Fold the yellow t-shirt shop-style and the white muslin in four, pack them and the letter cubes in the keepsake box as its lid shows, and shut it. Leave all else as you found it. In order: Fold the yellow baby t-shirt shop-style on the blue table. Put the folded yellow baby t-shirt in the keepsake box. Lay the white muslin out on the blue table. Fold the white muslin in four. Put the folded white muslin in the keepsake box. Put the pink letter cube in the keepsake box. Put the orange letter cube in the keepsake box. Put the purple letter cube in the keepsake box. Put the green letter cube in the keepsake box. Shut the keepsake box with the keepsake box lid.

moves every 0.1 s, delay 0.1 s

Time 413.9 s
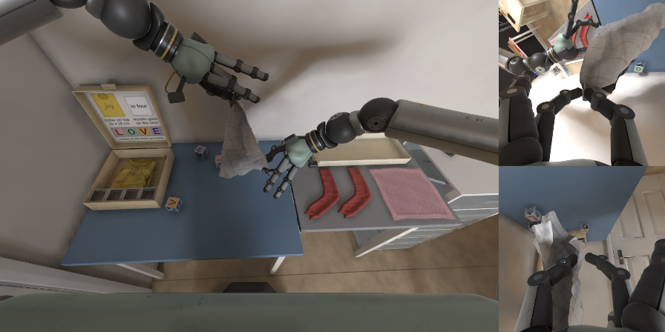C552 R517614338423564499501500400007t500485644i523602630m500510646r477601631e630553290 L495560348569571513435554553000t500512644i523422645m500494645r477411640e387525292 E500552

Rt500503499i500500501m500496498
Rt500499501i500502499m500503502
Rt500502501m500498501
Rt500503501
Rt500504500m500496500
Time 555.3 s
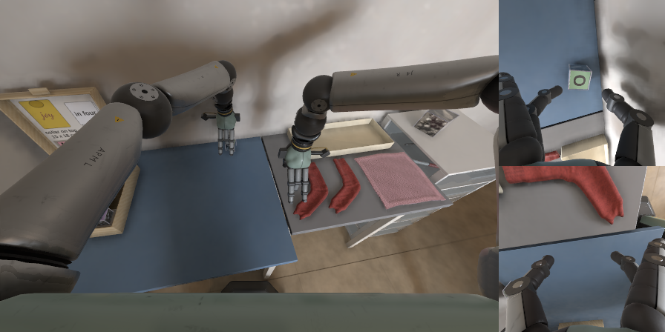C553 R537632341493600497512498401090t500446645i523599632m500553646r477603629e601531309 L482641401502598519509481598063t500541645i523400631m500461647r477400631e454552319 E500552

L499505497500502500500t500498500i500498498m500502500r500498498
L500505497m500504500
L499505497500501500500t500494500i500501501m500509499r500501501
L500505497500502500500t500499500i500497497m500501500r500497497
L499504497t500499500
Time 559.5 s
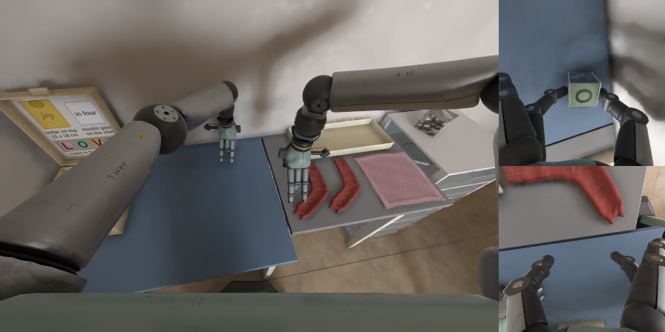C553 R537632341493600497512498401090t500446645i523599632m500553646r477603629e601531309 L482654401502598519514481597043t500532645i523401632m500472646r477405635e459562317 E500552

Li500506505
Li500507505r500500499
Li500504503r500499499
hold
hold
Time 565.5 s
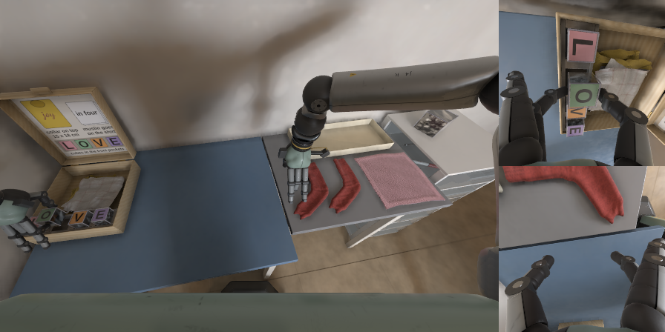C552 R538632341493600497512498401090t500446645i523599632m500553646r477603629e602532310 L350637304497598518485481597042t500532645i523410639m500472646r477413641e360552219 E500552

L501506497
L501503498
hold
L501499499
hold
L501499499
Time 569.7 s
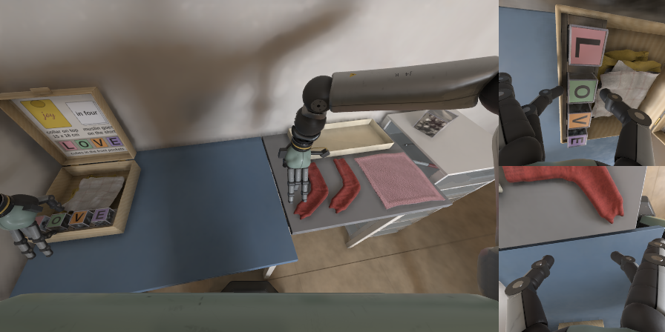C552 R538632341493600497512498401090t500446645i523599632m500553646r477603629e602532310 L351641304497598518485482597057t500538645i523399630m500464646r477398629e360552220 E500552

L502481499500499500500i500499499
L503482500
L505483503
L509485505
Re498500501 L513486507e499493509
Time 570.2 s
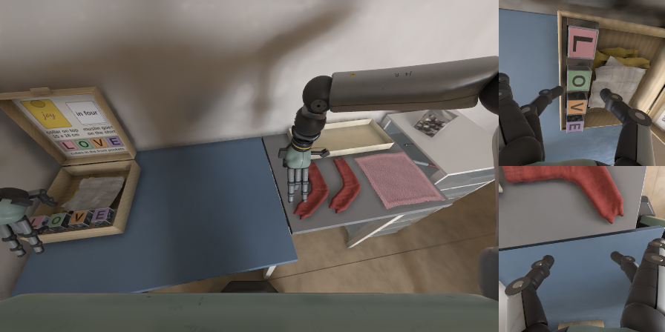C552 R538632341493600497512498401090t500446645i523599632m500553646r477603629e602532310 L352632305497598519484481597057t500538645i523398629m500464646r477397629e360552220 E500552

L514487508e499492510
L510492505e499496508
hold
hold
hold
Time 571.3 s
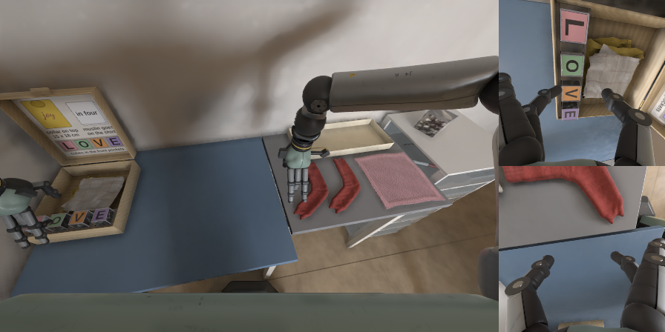C552 R538632341493600497512498401090t500446645i523599632m500553646r477603629e602532310 L356628308497598518484481597077t500548648i523405635m500453649r477405635e360549222 E500552

Lt500521497i500518509m500482498r500518509
Lt500513497m500489497r500512505
Lt500509497i500505502
Lt500505498
hold
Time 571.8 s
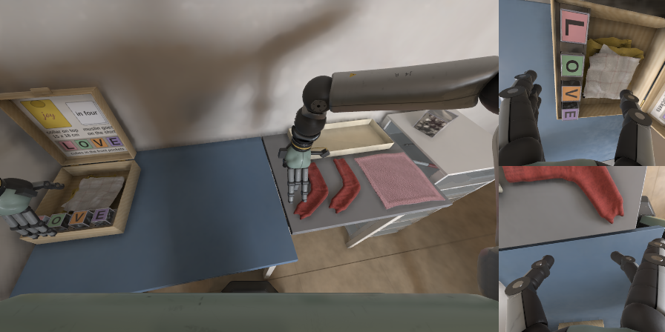C552 R538632341493600497512498401090t500446645i523599632m500553646r477603629e602532310 L356628308497598518484482597126t500574645i523426646m500426647r477426646e360549222 E500552

L501497499
R501500499e498500502 L501495499e500497502
Re498498502 L501493499e500493502
Re498497502 L501491499e500491502
Re498496503 L501489499e500490502
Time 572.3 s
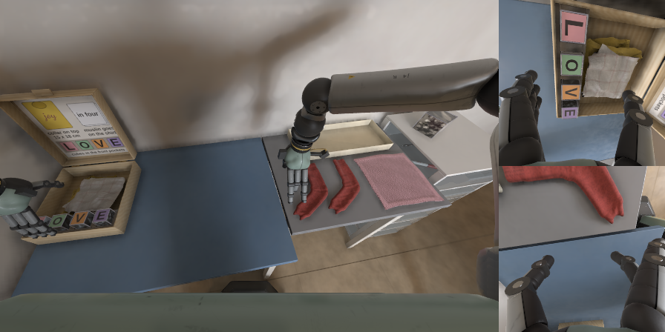C552 R538634341493600497512498401090t500446645i523599632m500553646r477603629e602533310 L356628308497598518484481597126t500575645i523426646m500426647r477426646e360549222 E500552

Re497495503 L501486499e500488502
Re497495503 L501485499e500485502
Re497495504 L501484498e500485502
Re496492504 L501480499e500482502
R501501498e496492504 L501480499e500480502
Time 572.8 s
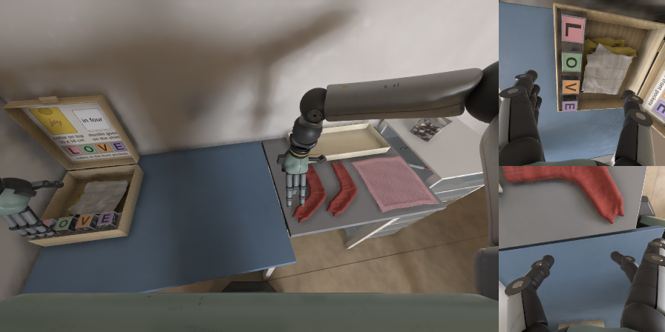C552 R538642342493600497512498401090t500446645i523599632m500553646r477603629e601537312 L356628308497598518484481597126t500575645i523426646m500426647r477426646e360548222 E500552

Re496493504 L501479499e500480502
Re496492504 L501478499e500479502
Re495491504 L501477499e500478502
Re495492503 L501478499e499477503
Re495493503 L501478499e500479502
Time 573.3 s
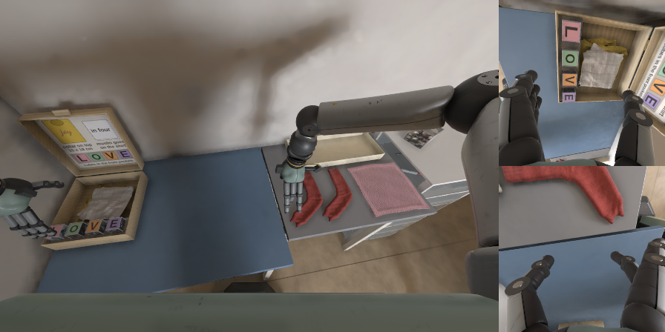C552 R538654341493600497512498401090t500446645i523599632m500553646r477603629e599544313 L356628308497598518484481597126t500575645i523426646m500426647r477426646e360548222 E500552

Re496494502 L502477499e499482502
Re497494502 L502478499e499485502
Re496495502 L501481499e499485502
R501498499e496494502 L501482499e499484502
Re495494502 L501482499e499483502
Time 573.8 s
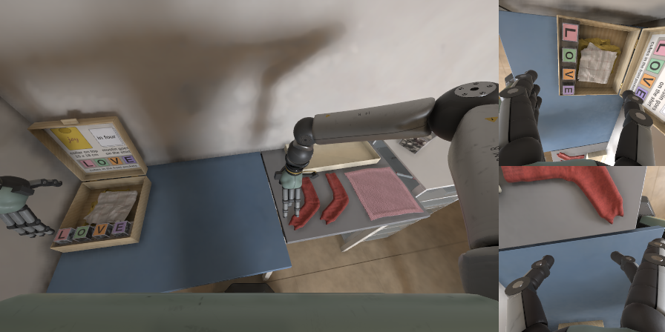C552 R538663341493600497512498401090t500446645i523599632m500553646r477603629e597549314 L356626308497598518484481597126t500575645i523426646m500426647r477426646e360548222 E500552

R501499498e494493502 L501482499e500482502
Re494493502 L501483499e500481502
Re495494502 L501487498e499483503
Re496495501 L501488499e499487503
Re496497501 L501490499e500491502
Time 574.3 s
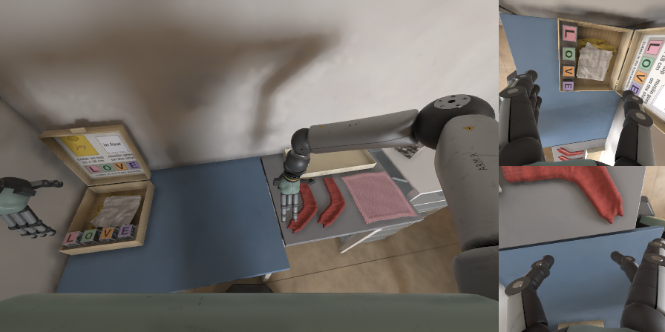C552 R538672341493600497512498401090t500446645i523599632m500553646r477603629e595555315 L356627308497598518484482597126t500575645i523426646m500426647r477426646e360548222 E500552

Re497498501 L501492499e499493502
R501498499 L501495498
hold
hold
hold
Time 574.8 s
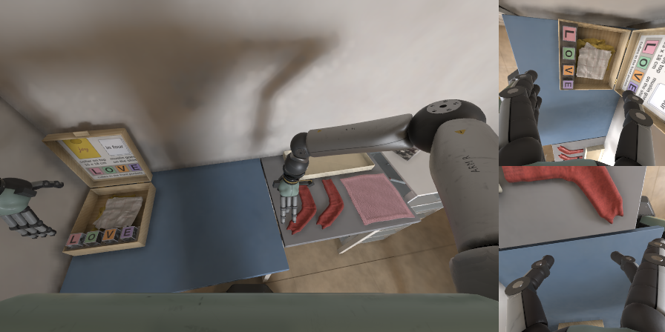C552 R538674341493600497512498401090t500446645i523599632m500553646r477603629e595557315 L356627308497598518484481597126t500575645i523426646m500426647r477426646e360549222 E500552

L501492509502500501500t500498500i500502500m500502500r500502500
L500486519503501501500t500495500i500505500m500505500r500505500
L500485523503501501500t500495500i500505500m500505500r500505500
L500485524504500501500t500494500i500506500m500505500r500506500
L500485524504500501500t500494500i500505500m500504500r500505500
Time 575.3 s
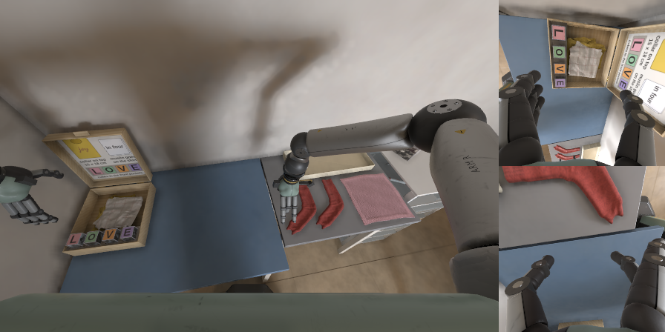C552 R538674341493600497512498401090t500446645i523599632m500553646r477603629e595557315 L356622318496597523485477596121t500570645i523432647m500432647r477432647e359549228 E500552

L499485523504501500500i500506500m500506500r500506500
L499486523504501500500t500494500i500507500m500508500r500507500
L499486523504500501500t500492500m500510500
L499486522503500501500t500491500i500507500m500510500r500506500
L499486523503500501500t500492500m500504500r500505500
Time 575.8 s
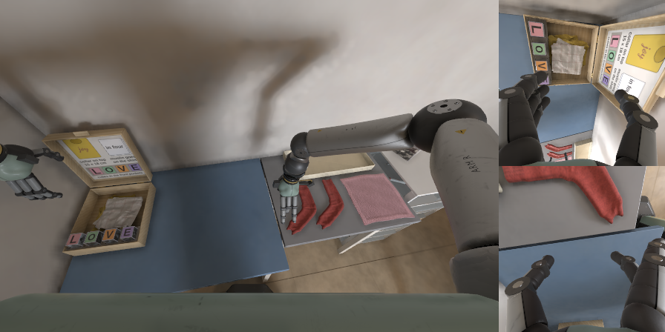C552 R538674341493600497512498401090t500446645i523599632m500553646r477603629e595557315 L354615331496596529486470594099t500560645i523441647m500444647r477441647e359549237 E500552

L499487524503500501500t500493500i500507500m500504500r500508500
L498487524503500501500t500494500i500509500m500506500r500509500e503498523
L498487524t500493500i500511500m500509500r500511500e504497523
L499487524502500501500t500493500i500510500m500510500r500510500e505497524
L499488524503500501500t500493500i500505500m500510500r500505500e506497523
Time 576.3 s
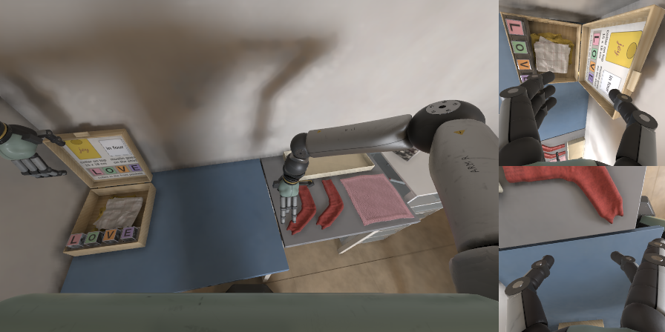C552 R538675341493600497512498401090t500446645i523599632m500553646r477603629e594557315 L353608346495594534486466593078t500550646i523455647m500455647r477455647e361549249 E500552

L498488523t500493500i500505500m500505500r500505500
L498488524502500500500t500493500i500505500m500505500r500505500
L499489522503500500500t500492500i500505500m500505500
L500492513502500501500t500492499i500505500r500505500
Lt500500499i500501500m500501500r500501500
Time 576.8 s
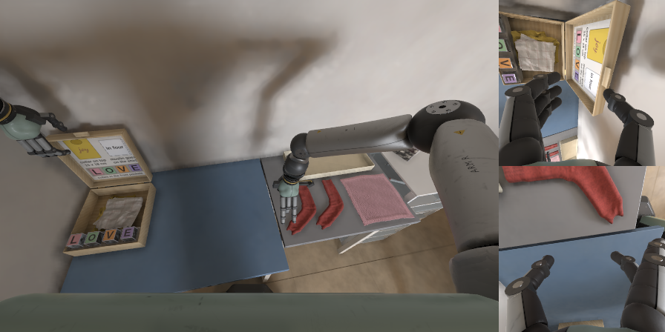C553 R538675341493600497512498401090t500446645i523599632m500553646r477603629e594557314 L351604357494593537487463592062t500541645i523461647m500462647r477461647e363547258 E500552

Lt500497499i500504499m500503499r500504499
Lt500498500i500502500m500502500r500503500
Lt500497500i500501500m500501500r500501500
Lt500494500i500502500m500503500r500502500
Lt500499500i500501500m500501500r500501500
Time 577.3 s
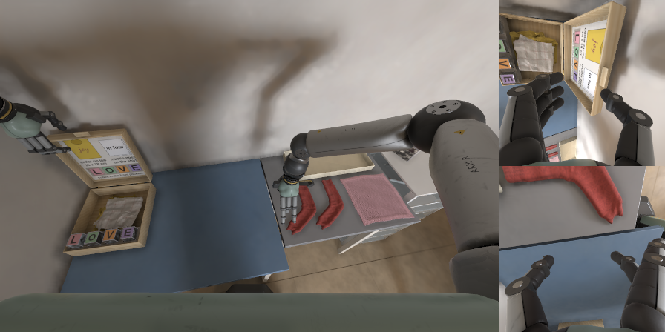C552 R538675341493600497512498401090t500446645i523599632m500553646r477603629e595557315 L351604357494593537487462592057t500538645i523463647m500464647r477464647e363547259 E500552

Lm500501500
Lt500501500m500499500
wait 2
L501499507498500500500t500497500i500503500m500502500r500503500
L500499515496500499500i500501500m500502500r500501500
R501500500 L501499518496500499500t500499500i500501500m500501500r500501500e515490535
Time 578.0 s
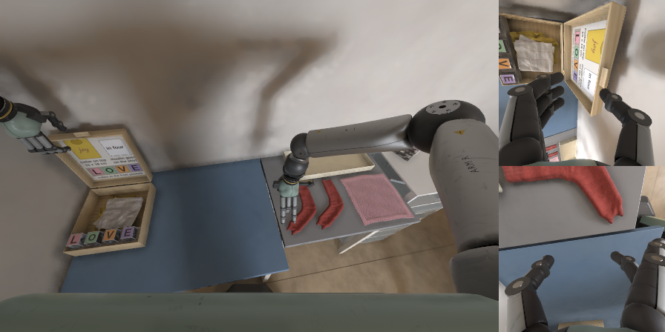C552 R538675341493600497512498401090t500446645i523599632m500553646r477603629e595557315 L351604360495593535487464592054t500537645i523465646m500465647r477465647e365547265 E500552

L501499517496500500500t500497500i500504500m500504500r500504500e516485533
L500497516496500500500t500495500i500505500m500505500r500505500
L499498513496500499500i500505500m500505500r500505500
L499500512496500499500t500495500i500505500m500505500r500505500
L499500512496500500500t500495500i500505500m500505500r500505500e527488534
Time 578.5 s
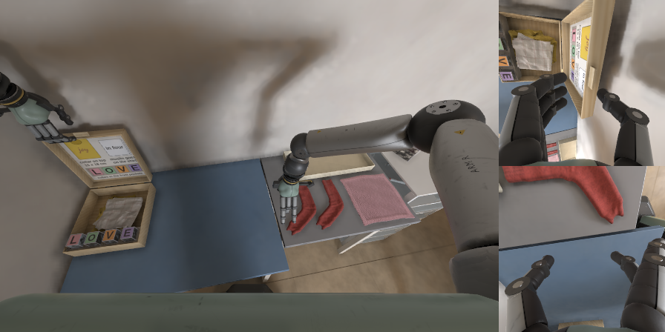C553 R538675341493600497512498401090t500446645i523599632m500553646r477603629e594557314 L350604368497596527486473595045t500532645i523470647m500470647r477470647e375541281 E500552

L501503512497500500500t500495500i500505500m500505500r500505500e528490533
L500506512498500500500t500495500i500505500m500505500r500505500e531496534
L500510509498500500500t500495500i500505500m500505500r500505500e534502535
L501511506498499500500t500498500i500501500m500501500r500501500e537508536
L501508504498500501500i500501500m500501500r500501500
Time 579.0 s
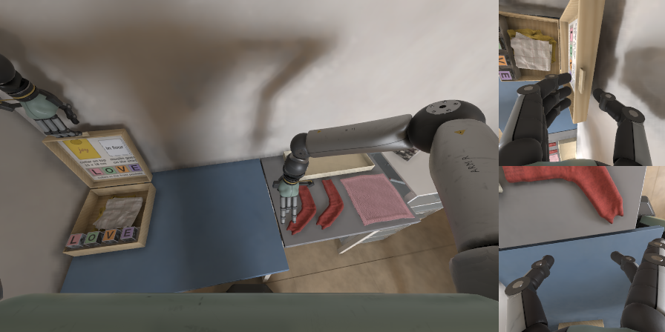C553 R538675341493600497512498401090t500446645i523599632m500553646r477603629e594557314 L349608375498598522486478597031t500526645i523477647m500477647r477477647e391539298 E500552

L501501502t500499500
Lt500496499i500502500m500502500r500502500
Lt500498500m500501500r500501500
Lt500497500m500502500r500502500
Lt500500501m500501500r500501500
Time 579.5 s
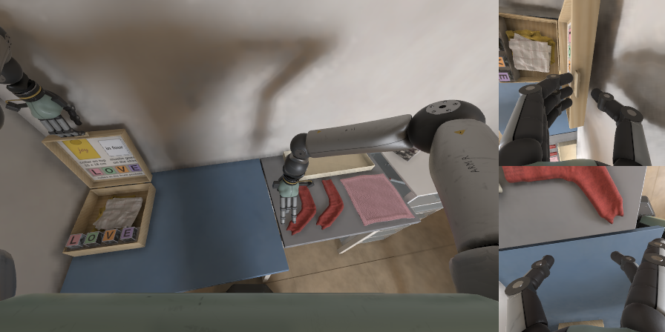C553 R538675341493600497512498401090t500446645i523599632m500553646r477603629e594557314 L348610377497598520486479597027t500523645i523478646m500478647r477478647e395540302 E500552

Lr500500501
L504499497t500501500r500499500
hold
hold
Lt500498500i500501500m500501500r500502500
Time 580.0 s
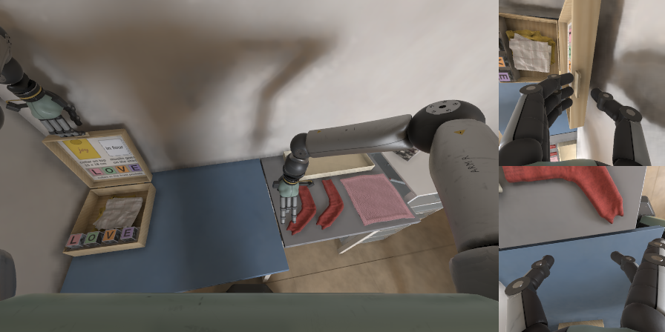C553 R538675341493600497512498401090t500446645i523599632m500553646r477603629e594557314 L348610377497598520486480597027t500523645i523479646m500479647r477478647e395540302 E500552

L503501495r500501500
L504504494t500495498i500502499m500502499r500503499e492501494
L504505494t500498500i500502500m500502500r500502500
L503503495501499500500t500499500i500501500m500501500r500501500
L503504495t500497499i500501500m500501500r500501500
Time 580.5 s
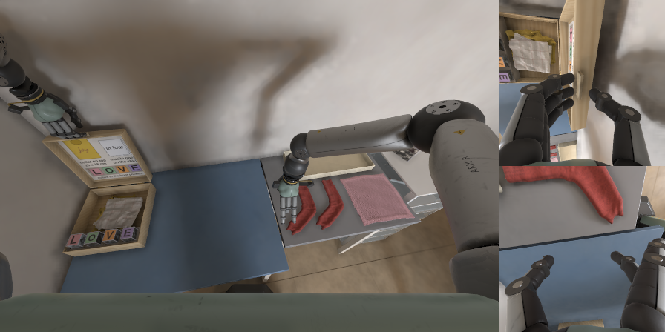C553 R538675341493600497512498401090t500446645i523599632m500553646r477603629e594557314 L349612376497598521485479597022t500520645i523481646m500481646r477481646e391540299 E500552

L503504496t500498500i500502500m500502500r500502500
L503504496t500497500i500504500m500504500r500504500
L504505497t500501500i500499500m500499500r500499500e497501498
Lt500498500i500501500m500501500r500501500e499501500
L502500496i500502500m500502500r500502500
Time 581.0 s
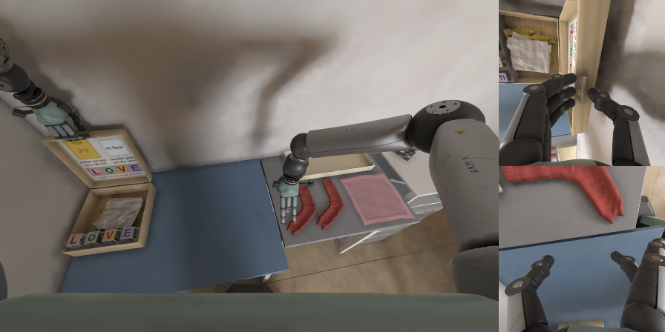C553 R538675341493600497512498401090t500446645i523599632m500553646r477603629e594557314 L349614376497598521485479597019t500519644i523482646m500482646r477482646e387540296 E500552

Li500501500m500501500r500502500
Lt500496499i500502500m500502500r500503500
Lt500500501r500501500
Lt500499500r500501500
Lt500497499i500502499m500502499r500502499
L503499496t500496498m500502499
L503499495t500501501i500500501m500500501r500500501
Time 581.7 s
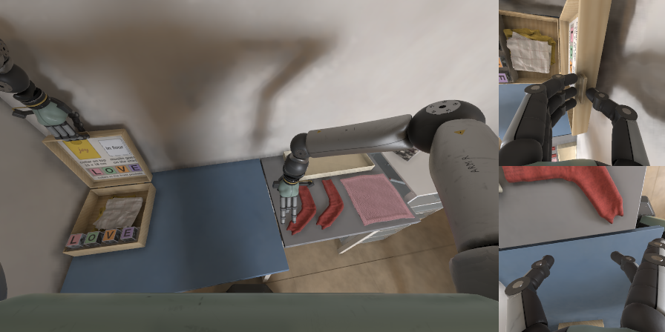C553 R538675341493600497512498401090t500446645i523599632m500553646r477603629e594557314 L349615376497598521485479597012t500515644i523485646m500486646r477486646e387540295 E500552

Li500500501m500499501r500499501
Lt500503502
L503498497
Lt500499500i500501500m500501500r500502500
Lr500501500
Lt500495498i500502499m500502499r500502499
Lt500495498r500502499
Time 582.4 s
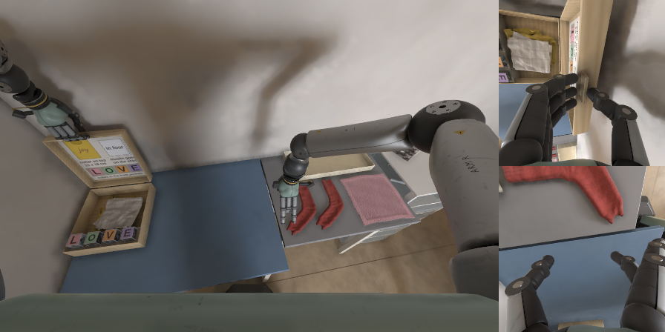C553 R538675341493600497512498401090t500446645i523599632m500553646r477603629e594557314 L349615375497598521485479597012t500516645i523486646m500486646r477487646e386540294 E500552

Lt500495498i500502499m500502499
Li500501500
Lm500501500
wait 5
Lr500501500
hold
hold
hold
hold
Li500501500
hold
hold
L502499496
L502499494t500498500
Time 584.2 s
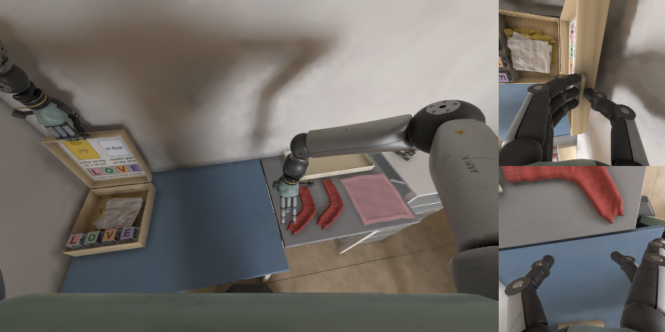C553 R538675341493600497512498401090t500446645i523599632m500553646r477603629e594557314 L349615375497598521485479597007t500513644i523488646m500488646r477488646e386540294 E500552

L502499492501500501500
L503499491502500501500
L503498490m500501500r500501500
L502498491501500500500
L502499493501500500500i500501500
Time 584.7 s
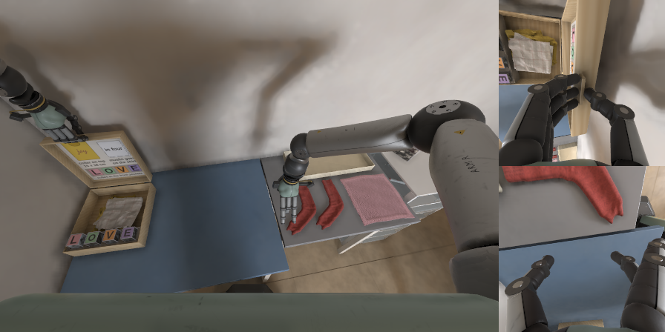C552 R538675341493600497512498401090t500446645i523599632m500553646r477603629e595557315 L350614372496597523486476596006t500512644i523488646m500488646r477488646e378540286 E500552

L503499493501500500500t500498499m500501500e494498491
L503499492502500500500
L502498492r500501500
L502498492501500500500
L502499493501500501500
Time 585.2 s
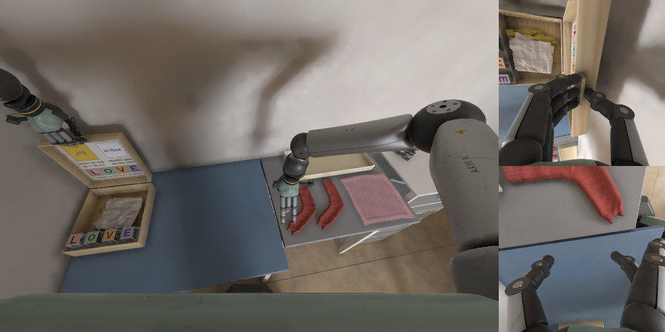C552 R538675341493600497512498401090t500446645i523599632m500553646r477603629e595557314 L350614369496597525486474596006t500512644i523489646m500488646r477488646e374539279 E500552

L502499493
L503499492501500500500
L502499492502500500500
L502499492
L502499492502500500500
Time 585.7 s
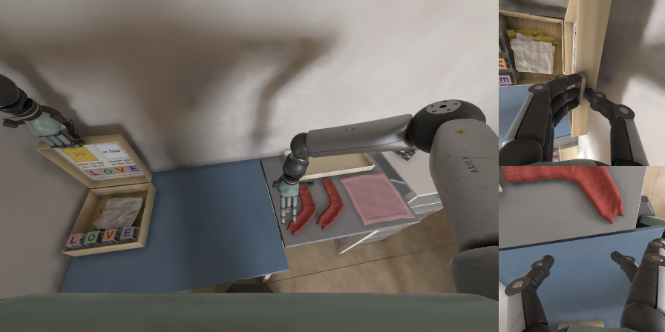C552 R538675341493600497512498401090t500446645i523599632m500553646r477603629e594557314 L351614366495596527486472595005t500512644i523489646m500489646r477489646e370540274 E500552

L503499493
L502499493501500500500
L502499493501500500500
L502499493502500500500
L503499493
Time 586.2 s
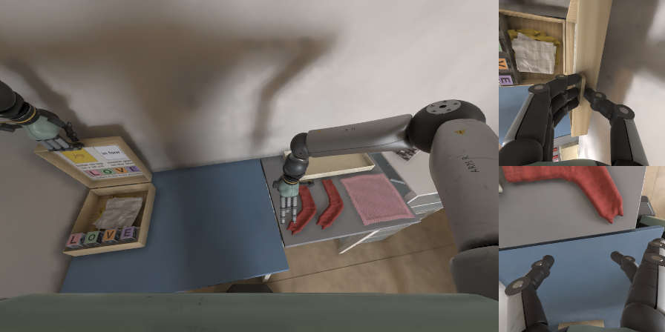C553 R538675341493600497512498401090t500446645i523599632m500553646r477603629e594557314 L351614363495595530486469594005t500511644i523489646m500489646r477489646e367541268 E500552

L502499492501500501500
L502499493501500501500
L503499493501500500500
L502499493501500500500r500502499
L502499493502500500500
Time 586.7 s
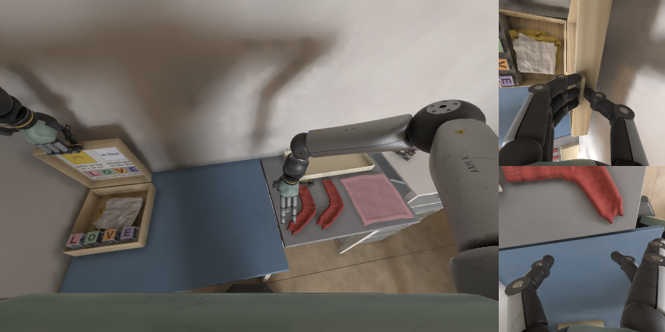C552 R538675341493600497512498401090t500446645i523599632m500553646r477603629e594557315 L352614359495595532486468594005t500511644i523489646m500489646r477489646e365543263 E500552

L502499493
L503499493r500501500
L503499493501500500500
L502499493
L502499493501500500500
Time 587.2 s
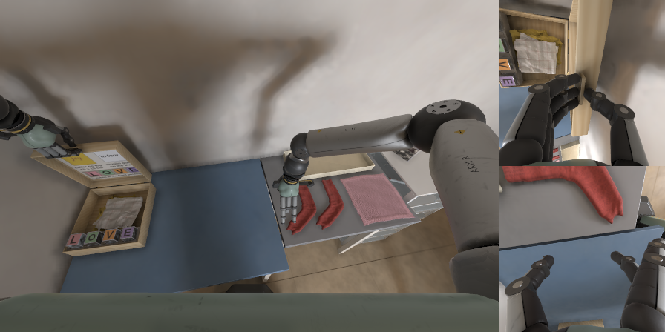C552 R538675341493600497512498401090t500446645i523599632m500553646r477603629e595557315 L352615356495594534486466593005t500511644i523489646m500489646r477489646e363544258 E500552

L502499493502500500500
L503499493
L503499493501500501500
L502500493501500501500
L502500493
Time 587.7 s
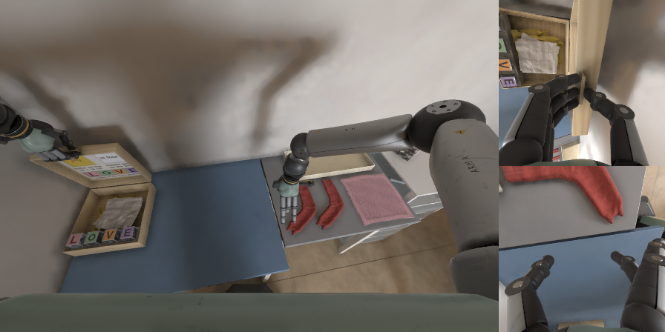C552 R538675341493600497512498401090t500446645i523599632m500553646r477603629e595557315 L353615354494593536486463592005t500511644i523489646m500489646r477489646e362545254 E500552

L502500492501500500500
L502500493t500499500
L502500493501500500500r500502499
L502500493501500500500
L502500493501500500500m500501500
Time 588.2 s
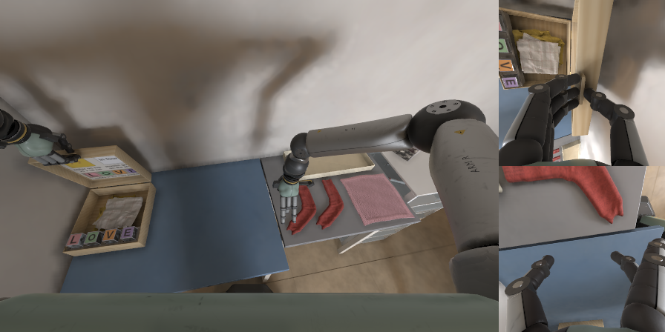C552 R538675341493600497512498401090t500446645i523599632m500553646r477603629e595557315 L353616350494592538486462591005t500511644i523489646m500489646r477489646e361547249 E500552

L502500493501500500500t500498500i500501500
L502500493501500500500
L502500493501500500500
L502500493502500500500
L502500493t500499500r500501500
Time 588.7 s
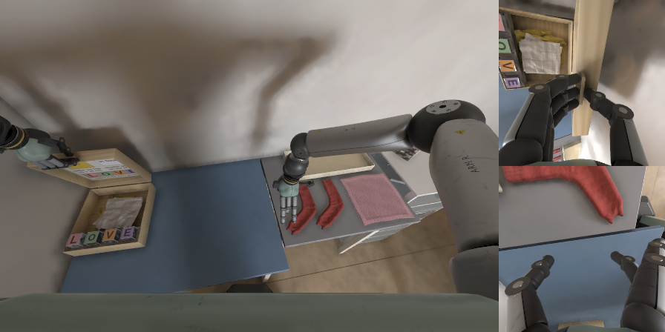C552 R538675341493600497512498401090t500446645i523599632m500553646r477603629e594557315 L354617347494592540486460591005t500511644i523489646m500489646r477489646e360548245 E500552

L502500493
L502500493501500501500t500501500
L502500493i500500501r500501500
L502500494501500500500m500500501
L502500494
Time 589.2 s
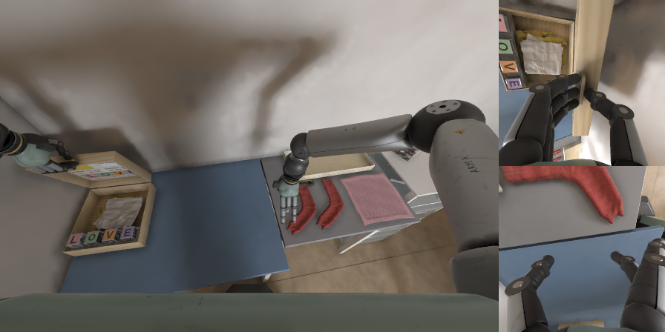C552 R538675341493600497512498401090t500446645i523599632m500553646r477603629e594557315 L354617344493591541487458590006t500512645i523489647m500489646r477489646e359550241 E500552

L502501493501500500500r500499500
L502501493i500500499r500500501
L502500493501500500500
L502500493
L502501493501500500500r500500499
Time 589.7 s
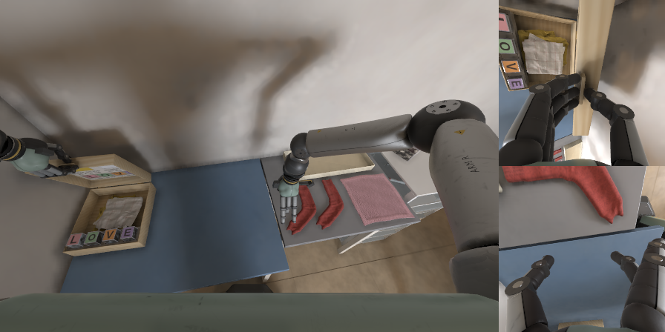C552 R538675341493600497512498401090t500446645i523599632m500553646r477603629e594557315 L354618341493590542486457589006t500512645i523489646m500489647r477489647e359551237 E500552

L502501494
L502501494501500501500
L502501493
L503501493501500500500
L502500494
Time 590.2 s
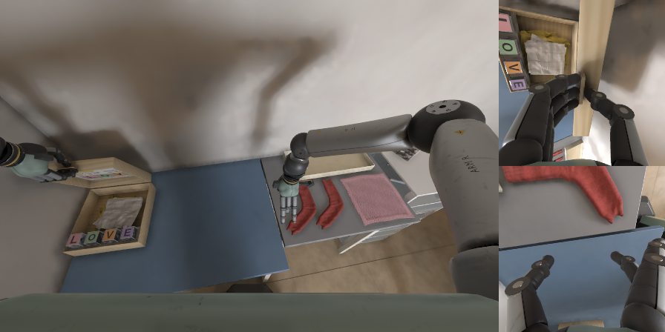C552 R538675341493600497512498401090t500446645i523599632m500553646r477603629e594557315 L355620338493589544487455588006t500512644i523489646m500489647r477489646e359552233 E500552

L502501494501500500500
L502501494
L502501493
L502501493501500500500t500501500
L502501494
